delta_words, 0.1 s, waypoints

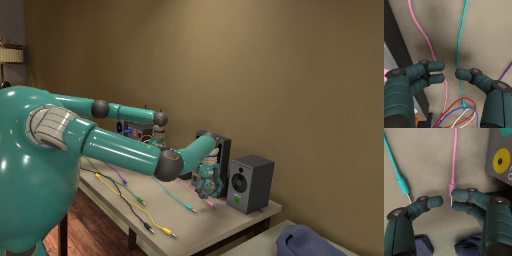R 116 517 1070, 9 99 -5, 81 -4 59, 13, tips 0 -17 130, 12 13 130, -12 14 130. L -146 504 1360, -9 100 4, -83 -5 -56, 16, tips 0 20 128, 12 -13 129, -12 -13 129. Base. Camera 554, 2 22 98, 100 -9 0

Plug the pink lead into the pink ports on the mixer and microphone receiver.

R right 3 down 4 away 4 cw 1 tipright 2 open 1t500500500i500502500m500501500 L down 2 away 3 cw 1 close 2t500497502i500499501m500498501 B500500500
